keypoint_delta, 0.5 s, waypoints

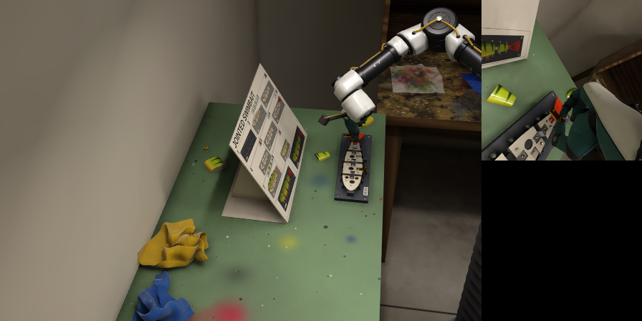R 288 1153 1531, 21 97 8, -14 -5 99, 2, tips 17 32 106, 19 55 108, 6 44 68, -10 41 60, -21 40 54. Base. Camera 1226, -3 63 78, 100 5 0

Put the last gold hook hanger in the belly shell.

R538530453497501497500502488t500503499i501495497m500500499r500500500l501500500
